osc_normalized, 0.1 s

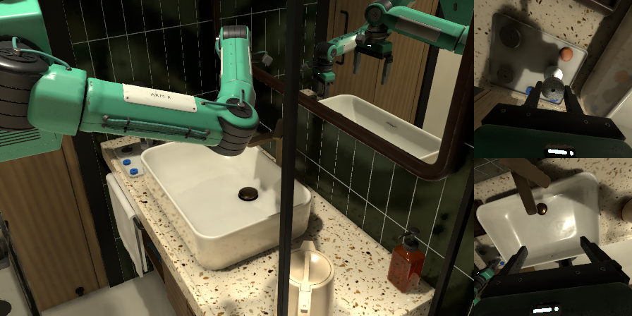R 607 45 1178, 0 0 -100, 0 -100 0, 110. L 408 457 906, 0 1 -100, 27 -96 -1, 44. Base. Camera 138 -1040 1746, 33 78 -52, 91 -41 -3

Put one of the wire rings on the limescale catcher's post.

[0.000, 0.000, 0.000, 0.000, 0.000, 0.000, -1.00, 0.003, 0.007, -0.058, 0.000, 0.000, 0.000, 0.25, 0.000, 0.000, 0.000]
